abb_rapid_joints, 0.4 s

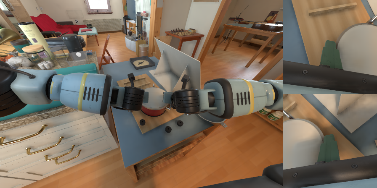R joints 124 47 -103 127 -144 87 100, 554 -217 90, 72 -17 -67, -23 -97 0, 0. L joints 132 9 -110 102 -135 70 97, 590 -37 87, 73 -12 -68, -18 -98 -2, 0. Torso joints 331. Base. Head -8 44. Camera 220 -11 455, 72 -9 -69, -13 -99 0
T_ROB_R: MoveAbsJ [124.1,46.8,-102.6,127.2,-143.6,86.6,99.7], vmax, fine, tool0;
T_ROB_R: g_MoveTo 0.0;
T_ROB_L: MoveAbsJ [131.9,9.3,-110.0,101.6,-134.7,69.5,97.3], vmax, fine, tool0;
T_ROB_L: g_MoveTo 0.0;
Set_torso [330.8];
Set_base [0.0,0.0,0.0];
Set_head [-7.5,43.8];

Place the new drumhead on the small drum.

T_ROB_R: MoveAbsJ [124.9,49.0,-103.7,128.1,-144.0,84.1,99.5], vmax, fine, tool0;
T_ROB_R: g_MoveTo 0.1;
T_ROB_L: MoveAbsJ [132.3,10.9,-110.8,102.9,-134.8,67.3,97.4], vmax, fine, tool0;
T_ROB_L: g_MoveTo 0.2;
Set_torso [332.1];
Set_base [0.0,-0.2,0.0];
